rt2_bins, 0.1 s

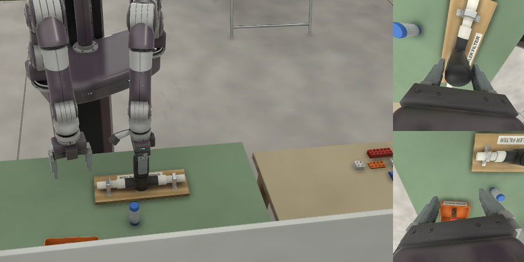R 363 -276 192, 5 -1 -100, 26 96 0, 92. L 387 -48 123, -1 1 -100, -93 37 1, 63. Base. Camera 1490 -720 1353, -59 48 -64, 59 80 6

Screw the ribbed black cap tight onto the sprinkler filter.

0 128 128 128 128 128 128 5 128 128 128 127 127 171 85 128 128 128
